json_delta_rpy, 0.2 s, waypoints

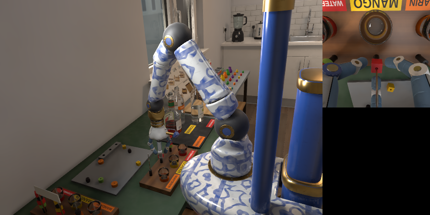R 403 -79 78, 0 0 -100, 50 87 0, 35, tips 0 -26 147, 22 13 147, -22 13 147. Base. Camera -103 709 707, 48 -79 -39, -87 -48 -9

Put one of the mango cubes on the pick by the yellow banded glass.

{"arm": {"position": {"x": 9.0, "y": 4.3, "z": 71.1}, "rotation": {"roll": 0.0, "pitch": 0.0, "yaw": 0.2}, "thumb": {"thumb_x": 0.0, "thumb_y": 0.4, "thumb_z": 0.0}, "index": {"index_x": 0.8, "index_y": 0.6, "index_z": 0.0}, "middle": {"middle_x": 0.3, "middle_y": -0.6, "middle_z": 0.0}}, "base": {"forward": 0.1, "left": 0.1, "turn_left": 0.0}}
